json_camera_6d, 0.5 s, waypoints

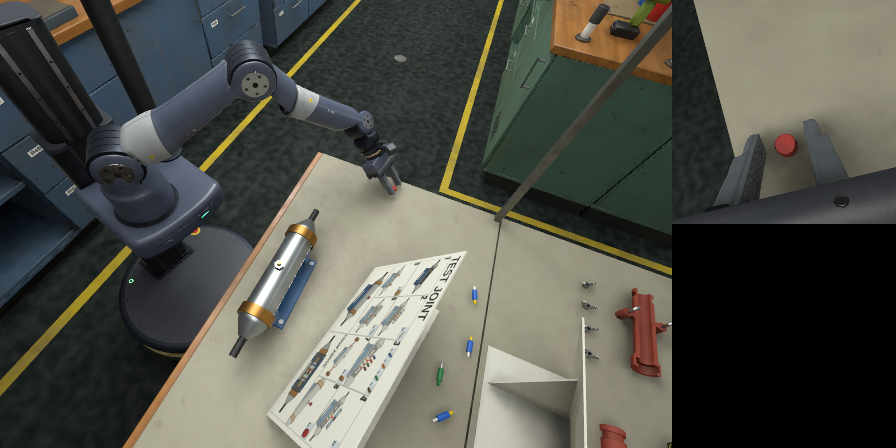R 181 -117 1021, 53 73 44, -53 68 -50, 36. Base. Camera 785, 8 -56 -83
{"arm": {"position": [0.181, -0.117, 1.021], "rotation": [0.668, -0.034, -0.743, -0.526, 0.684, -0.505], "gripper": 0.036}, "base": [0.000, 0.000, 0.000]}

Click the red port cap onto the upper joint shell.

{"arm": {"position": [0.181, -0.117, 1.021], "rotation": [0.675, -0.035, -0.737, -0.525, 0.679, -0.513], "gripper": 0.012}, "base": [0.000, 0.001, 0.000]}
